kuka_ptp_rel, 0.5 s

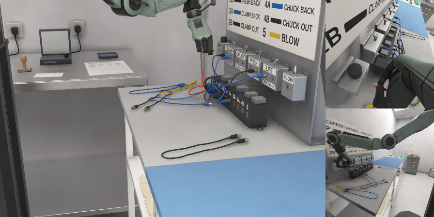R joints -34 50 49 -24 -100 130, 719 322 158, 28 27 -92, -5 -95 -29, 0, tips 22 43 128, 25 66 131, 8 54 76, -14 52 68. Torso joints 764. Base. Camera 219 -1326 477, 17 93 -32, 98 -18 -1

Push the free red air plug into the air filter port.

PTP_REL {A1 0.28, A2 1.78, A3 -4.10, A4 0.15, A5 2.21, A6 0.70}
GRIP(0.5)
